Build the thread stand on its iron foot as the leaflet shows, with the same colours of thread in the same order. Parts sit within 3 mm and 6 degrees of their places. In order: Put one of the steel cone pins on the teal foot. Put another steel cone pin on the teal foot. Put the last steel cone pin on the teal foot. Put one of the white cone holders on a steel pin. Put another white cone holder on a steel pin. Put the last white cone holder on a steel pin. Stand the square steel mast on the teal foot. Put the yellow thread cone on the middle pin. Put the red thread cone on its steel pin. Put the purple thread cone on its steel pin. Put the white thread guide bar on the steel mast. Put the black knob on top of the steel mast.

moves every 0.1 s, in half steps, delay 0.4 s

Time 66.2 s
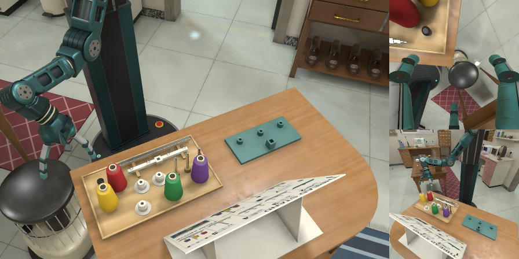C550 R408712399492599491401491493148t500416653i573542653m427542653e422659463

hold
R511498500497500499500t500506500i495497500m505497500
R526496500491502499500t500512500i490494500m510494500
R543488500484504498500t500511500i490494500m510494500
R556480501478506498500t500509500i491495500m509495500
R564470502472508496500t500506500i491495500m509495500
R565462501470508495500t500505500i491495500m509495500
R563456500472508496500t500505500i491495500m509495500
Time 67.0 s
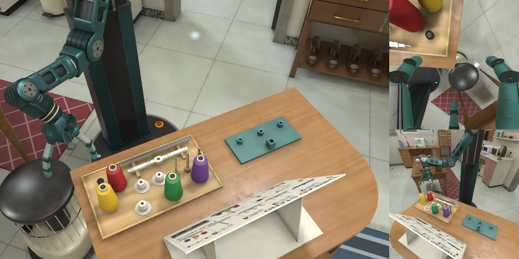C550 R411712399492599488401492494140t500422653i568539653m432539653e424661465

R563452500472510496500t500507500i491495500m509495500
R566448499474510495500t500508500i490495500m510495500
R568446498478510494500t500508500i490494500m510494500
R568446498482512494500t500508500i490494500m510494500
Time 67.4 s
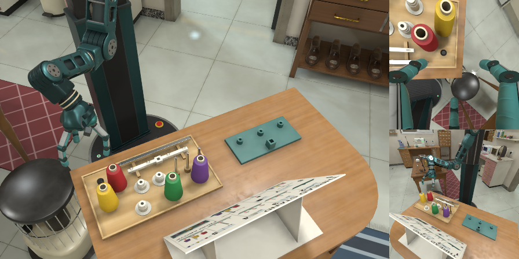C550 R426704399494594467400494502113t500433653i555532653m445532653e431668476

R568448498489512494500t500508500i490494500m510494500
R570450497497512493500t500508500i490494500m510494500
R574450496501512493500t500508500i489494500m511494500
R576452495508510494500t500511500i489494500m511494500
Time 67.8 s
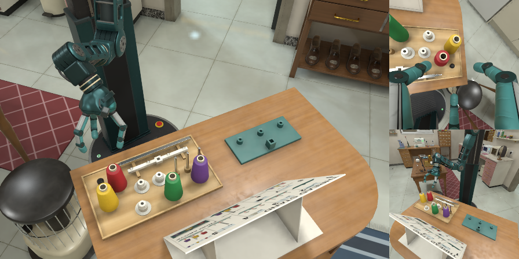C550 R441692398493587451401498511090t500442653i544525653m456525653e438672485

R578458496517510493500t500512500i489493500m511493500
R578464494522510491500t500512500i489493500m511493500
R576470495525510492500t500513499i494497499m506497499
R574478496527508493500t500513499i494497499m506497499
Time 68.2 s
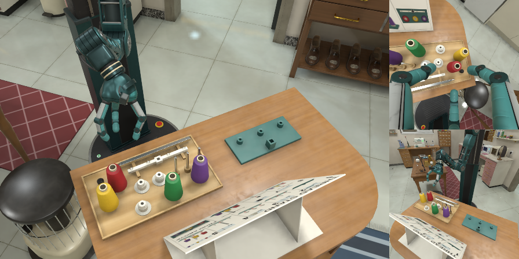C550 R457681397492587450402503520065t500452653i532519653m468519653e443672483

R572488496529506492500t500513500
R568500496527506493500t500503499i494497498m506497498
R563512496526506494500t500511495i482490491m518490491
R552524496524504495500t500503500i500500501m500500501
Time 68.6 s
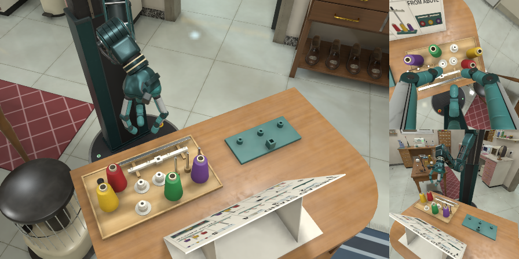C550 R474674397494594466404504529038t500467653i521512653m479512653e450666470

R536532498522504495500t500509498i493496497m507496497
R522534500517504495500t500496503i509505505m491505505
R510532498511502495500t500500501i501501500m499501500
R502522499507500497500t500497502i507504503m493504503
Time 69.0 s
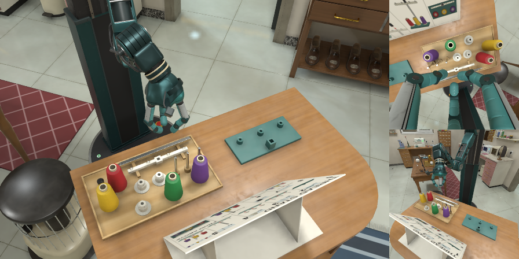C550 R488675396497599487406502534014t500479650i510506648m490506648e458659461

R500508500
hold
hold
R500502500
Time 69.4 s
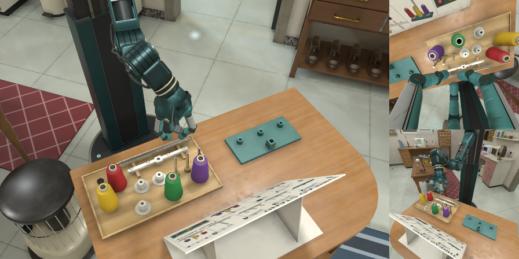C550 R492682396500600499407500536019t500479652i514508651m486508651e460657458

R500510500e501512502
R500524500e500526500
R500538500e501540502
R500548500e499546503
R500554500e498548505
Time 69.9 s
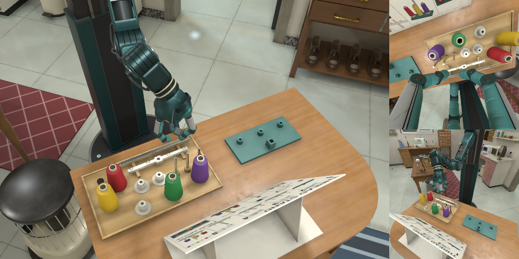C550 R493683396500600500407500535025t500479652i518510652m482510652e459656458

R500550500e500544504
R500542500e501542502
R500540500e500542500
R500540500e500542500
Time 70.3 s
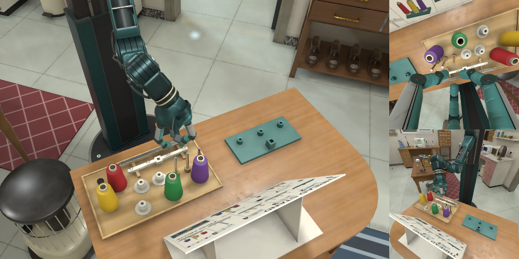C550 R493691396500600500407500535025t500479652i518510652m482510652e459664458

R500538500e500542500
R500530500e501540497
R500516500e501526497
hold
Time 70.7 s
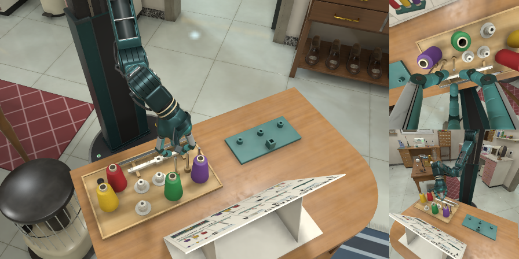C550 R493701396500600500407500536025t500479652i518510652m482510652e459674459

hold
hold
hold
R500504500
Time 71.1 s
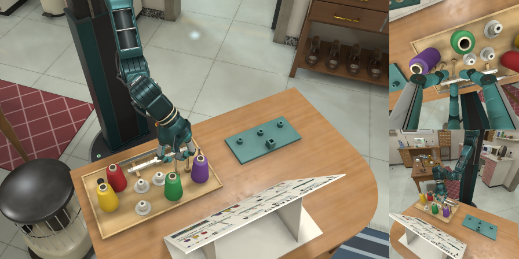C550 R493708396500600500407500535025t500479652i518510652m482510652e459682458

R500516500
R500526500t500503500i498499500m502499500
R500530500t500503499i497498499m503498499
R500530500t500506498i492496497m508496497
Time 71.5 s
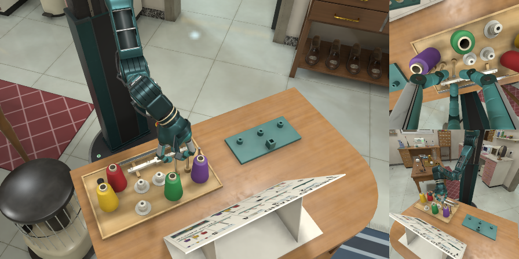C550 R493707396500600500407500536025t500479652i518510652m482510652e459681458

R500522500t500501500i499499500m501499500
R500512500t500503499i497498498m503498498
R500506500t500499502i502501502m498501502
Rt500501500i498499500m502499500
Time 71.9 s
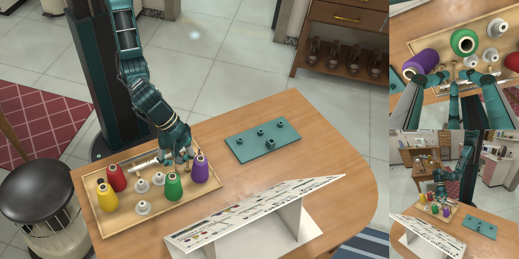C550 R493713396500600500407500535021t500481652i516509652m484509652e459683460

Rt500504498i494497498m506497498
Rt500502500i499500501m501500501
Rt500503501i498499501m502499501
Ri499500502m501500502
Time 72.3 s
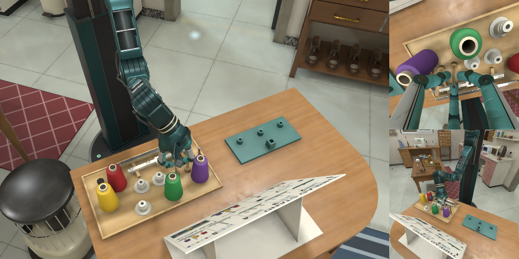C550 R493716396500600500407500536016t500483652i514508651m486508651e459684461

Rt500504501i497498501m503498501
Rt500505500i496498500m504498500
Rt500505500i495497500m505497500
Rt500502499i497498499m503498499
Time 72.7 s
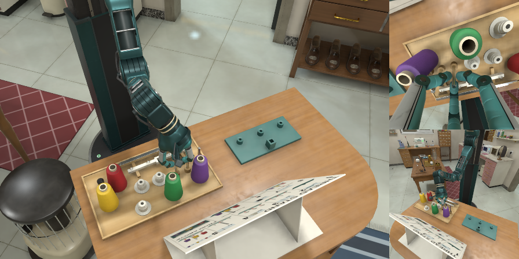C550 R493715396500600500407500536010t500486652i512507652m488507652e459684461

Rt500505497i493496496m507496496
Rt500507495i491495493m509495493
Ri491495494m509495494
hold
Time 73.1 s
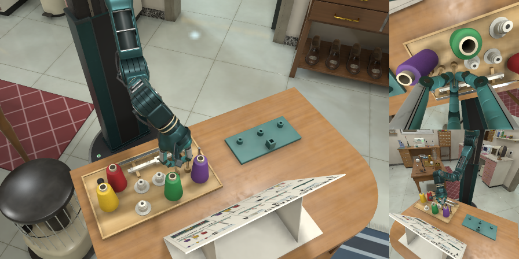C550 R493715396500600500407500535005t500489654i509505654m491505654e459684461

Rt500506497
hold
R500496500
R500478500
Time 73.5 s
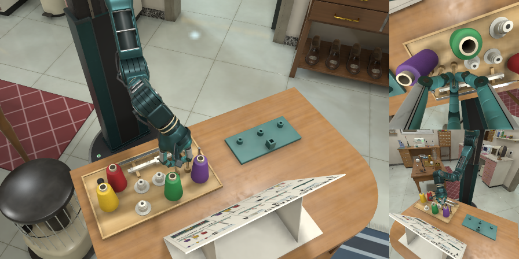C550 R493716396500600500407500535003t500490652i509505652m491505652e459684461

R500452500
R502424499
R506404498
R517402495
R533408491
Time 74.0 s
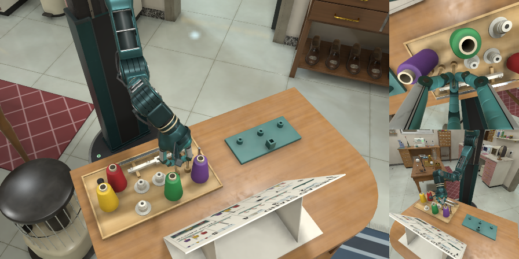C550 R493714396500600500406500535003t500490652i508505652m492505652e459683460

R555420491500498500500
R572436492500494500500
R588452498500492500500
R600468507500492500500
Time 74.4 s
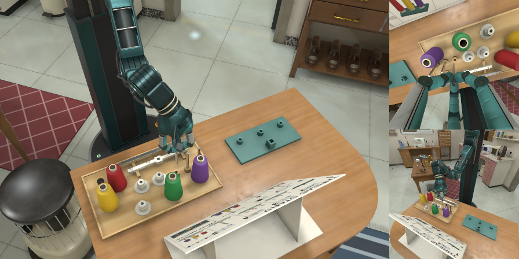C550 R494695396500600500407500536003t500489652i508505652m492505652e462676453

R605482518500490500500
R604492527500488500500
R601500536499488498500
R598506544499488498500
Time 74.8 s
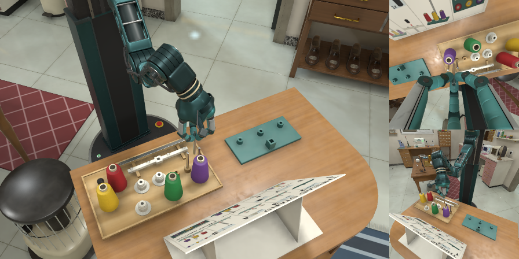C550 R509680394500600500405500532003t500489652i508505652m492505652e472665446

R594510550499488498500
R590514556499490498500
R588518561500490500500
R585522565500488500500
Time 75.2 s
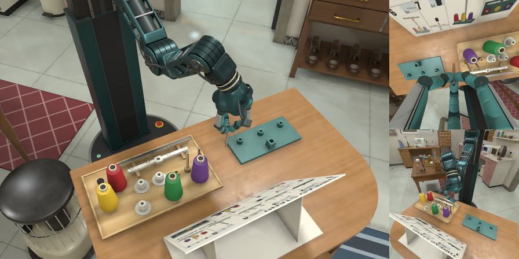C550 R532678400500600501403500524003t500489652i508505652m492505652e485658449

R580524569499490498500
R575526571499492498500
R571530573499492498500
R570536575
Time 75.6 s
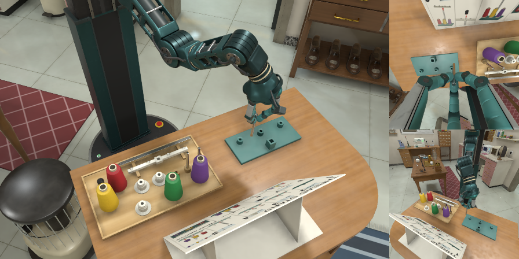C550 R552681412499600501401499516003t500489652i508505652m492505652e496656456

R563544576500498500500
R556550574
R546556563t500507497i493495496m507495496
R533560549
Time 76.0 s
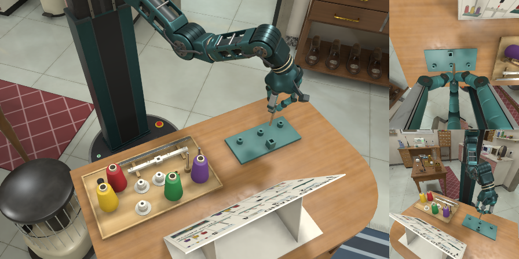C550 R569687427500600500400500509003t500489652i508505652m492505652e504656465

R520552528
R508540514i493495496m507494496
R502522504
R500506500i493495496m507494496
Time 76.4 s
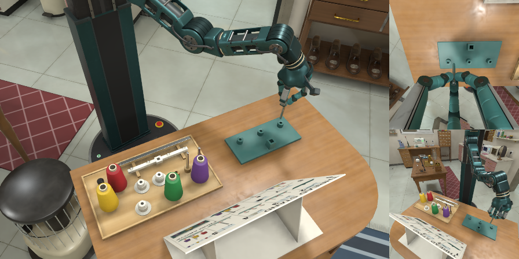C550 R582698443499600500400499508003t500489652i508505652m492505652e509658475

Ri493494496m507494496
Ri493494496m507494496
Ri493494495m507494495
Ri493494495m507494495
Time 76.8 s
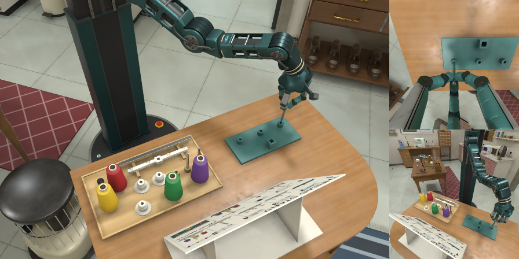C550 R585707448499600500400499508003t500490652i508505652m491505652e509660478

R499506498i493494495m507494495
R499516498i493495496m507494496
R499520498i493495496m507494496
R500520500i493494496m507494496
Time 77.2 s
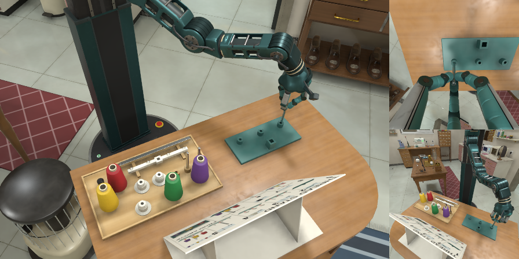C550 R585707447500600500400500508003t500490652i508505652m491505652e509660478

R500514500i493494496m507494496
R498506501i493494496m507494496
Ri493494496m507494496
Ri493494495m507494495
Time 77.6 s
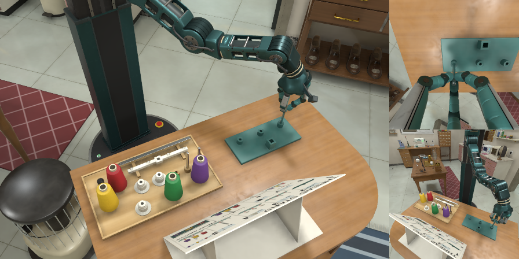C550 R585710447500600500400500508003t500490652i508505652m491505652e509661478

R500500500i493494495m507494495
R500506500502500499500i493494495m507494495
R500514500i493494496m507494496
R500518500t500503498i497497498m504497498
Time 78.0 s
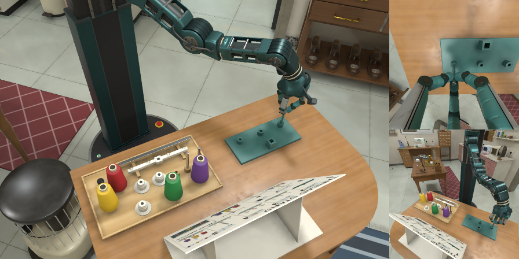C550 R585712447500600500400500508003t500490652i508505652m491505652e508661478

R500514500t500499500i500500501m500500501
R498516501i501501500m499501500
Rt500499500i502501500m499501500
Rt500498500i502501499m498501499
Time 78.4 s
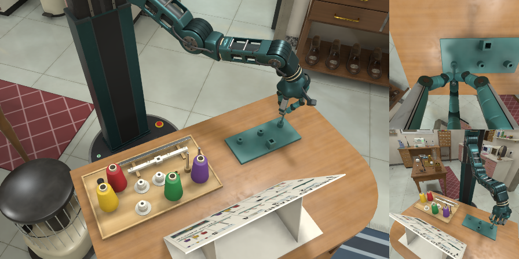C550 R585713447500600501400500508003t500490652i508505652m492505652e508661478

Rt500497500i502501500m498501500
Rt500492500i507504500m493504500
Rt500494500
hold
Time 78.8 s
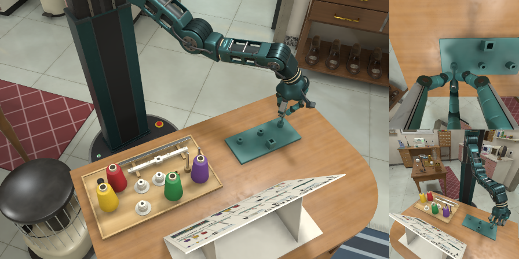C550 R585715447500600501400500508007t500488653i510506653m490506653e508661478

hold
R500476500
R498452501
R493434492493500492500
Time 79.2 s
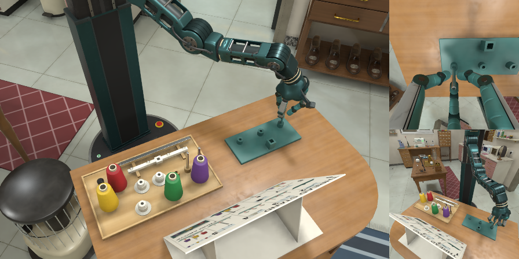C550 R584715447500600501400500508018t500481653i515509652m485509652e508661478

R482426483486498486500
R466432469481498480500
R452442457477498475500
R438454450475500471500
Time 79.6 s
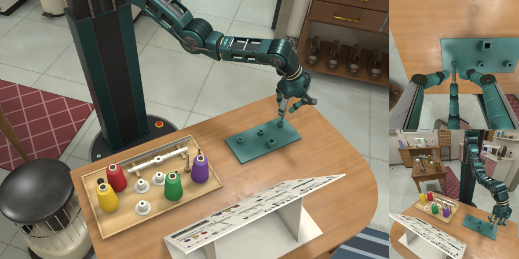C550 R585710447500600501400500508023t500481653i517510652m483510653e508661478

R432464444475500471500
R422474441477498475500
R414480438478498477500
R410488438482498482500
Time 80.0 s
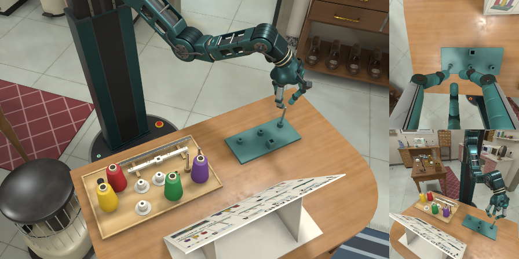C550 R578695441516598487402517505023t500481653i517510652m483510653e500671478

R407494441488498486500
R406498444493498494500
R404504444499498503500
R403510449506498510500
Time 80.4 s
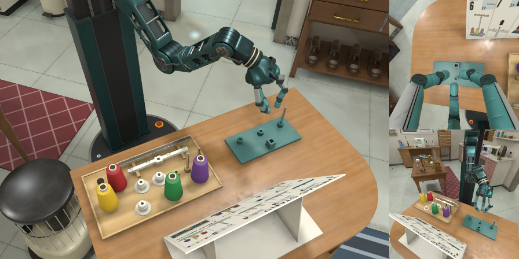C550 R564689429533590472406535500023t500481653i517510652m483510653e484684478

R403514453513498516500
R405518457518498523500
R406522461522498528500
R413528467525500529500
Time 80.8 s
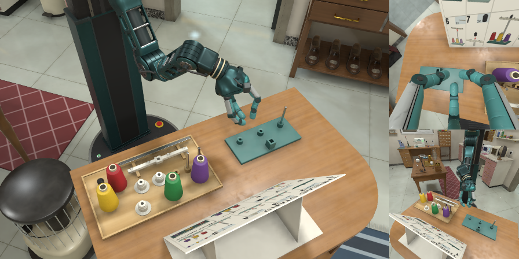C550 R541688415541584466409542496023t500481653i517510652m483510653e471688474

R422536474524500531500
R431546481523498530500
R444552484522500528500
R466548490517500521500
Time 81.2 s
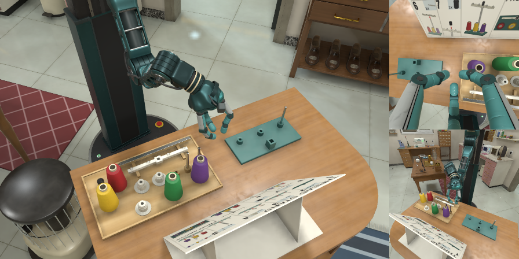C550 R520692405528593477404528498023t500481653i517510652m483510653e465685465

R485538495511500515500
R496522500
R501506502501500502500
hold
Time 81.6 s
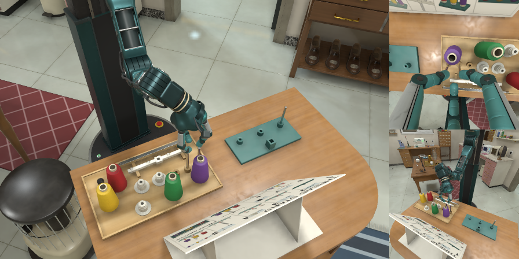C550 R504702401507600495400507501023t500481653i517510652m483510653e463680457

hold
R499510498
R501522497t500502500i498499500m502499500
R500528500t500503499i496498499m504498499
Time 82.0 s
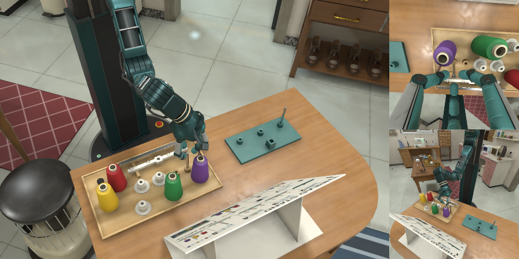C550 R502707401500600500400500501023t500481653i517510652m483510653e463679457

R500528500t500502500i499499500m502499500
R500522500
R500512500
R500504500
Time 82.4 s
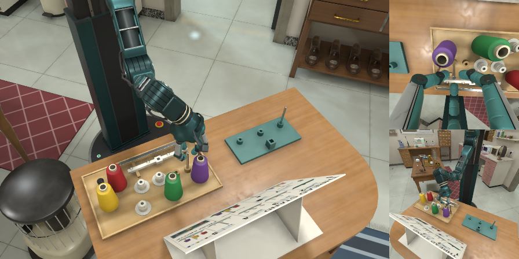C550 R501710401500600500400500501022t500481653i517510652m483510653e463680457

hold
Rt500503500i498499500m502499500
Rt500505500i496498500m504497500
Rt500505500
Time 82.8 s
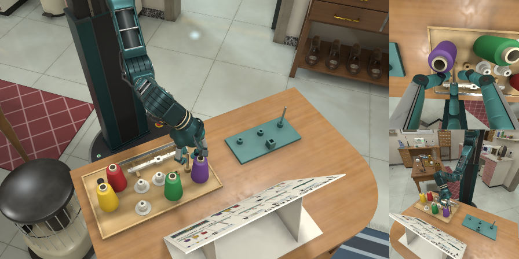C550 R501714401500600500400500501018t500483652i515509652m485509652e463681458

Rt500505500i496498500m505497500
Rt500505500i496498500m505497500
Rt500505500i496498500m505497500
Rt500501500i498499500m501499500
Rt500503498i496498497m505497497
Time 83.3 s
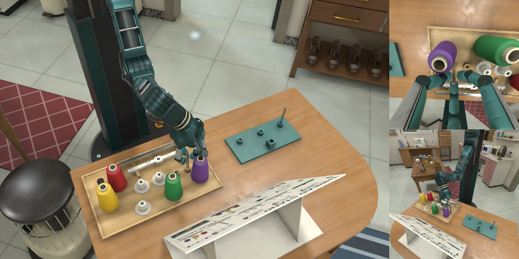C550 R501714401500600500400500501011t500487653i513507652m488507653e463681458

Rt500506496i491495495m509495494
Rt500507496
hold
hold
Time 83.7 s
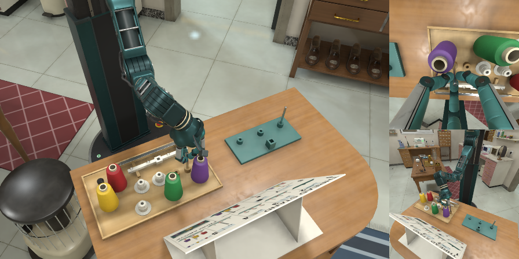C550 R501714401500600500400500501005t500490653i511506653m491505654e463681458

R500478500
R500452500
R500426500500508494500
R498408501501518487500
